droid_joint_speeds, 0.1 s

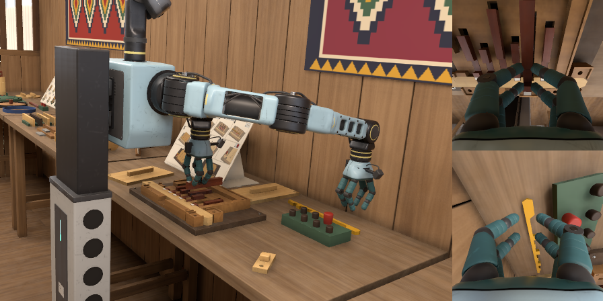R joints 85 54 -97 59 -87 79 17, 555 -445 885, 0 0 -100, -98 20 0, 25, tips 19 -21 131, 19 21 131, -19 20 131, -19 -21 131. L joints 87 -5 -99 112 -96 83 27, 230 -94 903, 0 2 -100, -1 -100 -2, 9, tips 19 12 129, 19 -13 130, -19 -13 131, -19 12 130. Torso joints 696. Base. Camera -548 -1253 1313, 59 78 -22, 80 -59 6

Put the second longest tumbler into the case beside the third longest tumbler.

[0.00, 0.00, 0.00, -0.01, 0.00, 0.00, -0.01, 0.77, 0.000, 0.000, 0.000, 0.000, 0.000, 0.000, 0.000, 0.000, 0.000, 0.000, 0.000, 0.000, -0.05, -0.03, -0.09, -0.05, -0.06, -0.06, 0.00, 1.00, 0.000, 0.000, 0.000, 0.000, 0.000, 0.000, 0.000, 0.000, 0.000, 0.000, 0.000, 0.000, 0.000, 0.000, 0.000, 0.00]
